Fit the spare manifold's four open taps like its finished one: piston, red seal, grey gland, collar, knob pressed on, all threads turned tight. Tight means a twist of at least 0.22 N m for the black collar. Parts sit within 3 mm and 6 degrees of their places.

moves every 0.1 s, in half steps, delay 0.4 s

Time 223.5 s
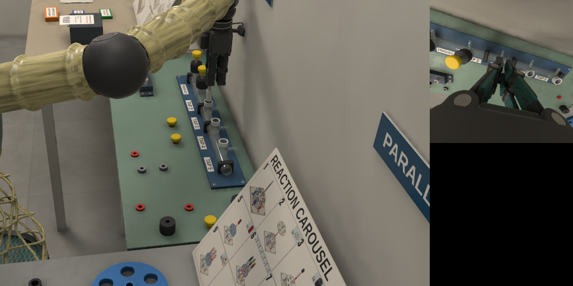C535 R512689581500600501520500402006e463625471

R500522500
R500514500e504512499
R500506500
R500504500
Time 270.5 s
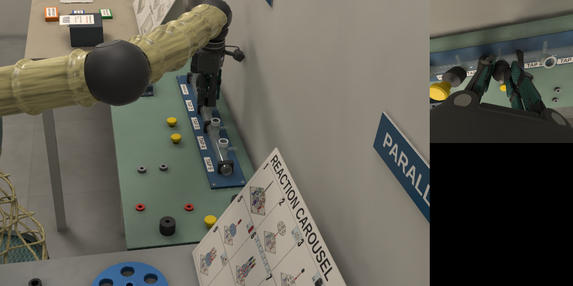C535 R509702581500600501467501406030e464627470

R499498498498586501500
R499498498498566501500e493478513
R499498498498538501500
hold
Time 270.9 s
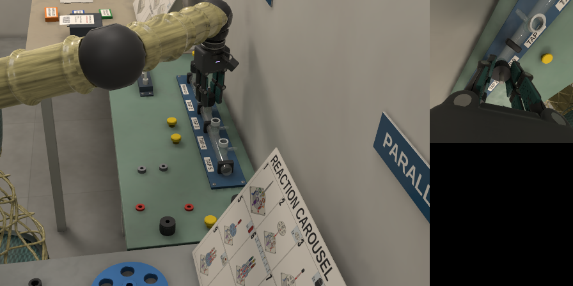C535 R509702581500600501409501458030e461620472

hold
R500500500500500500500
hold
hold
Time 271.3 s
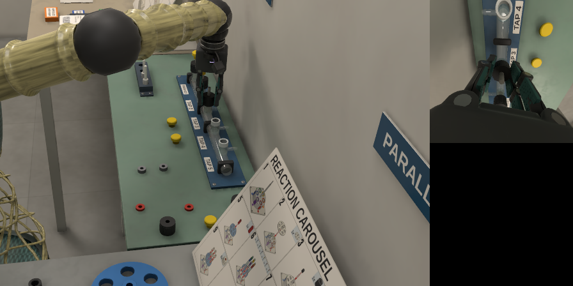C535 R509702581501600501400501507030e459615474

hold
R499498498498472501510
R499498498498444501508e508520494
R498500500500420500500
R500502500500404500500e514536487
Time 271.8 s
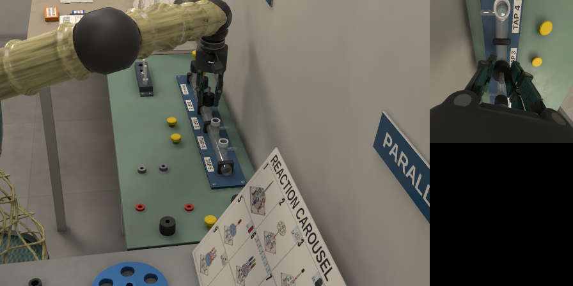C535 R509702581501600501400501508030e459615474

R500500500500396500500
R500500500502394500500e512536486
R500498502502394500500e511536488
R500500500500396498500e510532492
